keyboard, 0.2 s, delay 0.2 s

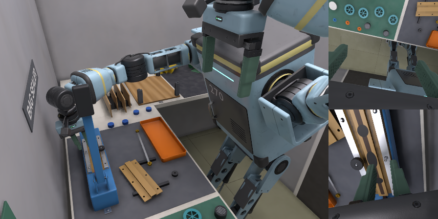R -310 575 689, 15 99 6, -91 16 -37, 23. L 111 185 416, 0 100 0, -37 0 93, 110. Base. Camera 1529, -1 53 85, 100 1 0

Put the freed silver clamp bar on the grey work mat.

R> f17 s1
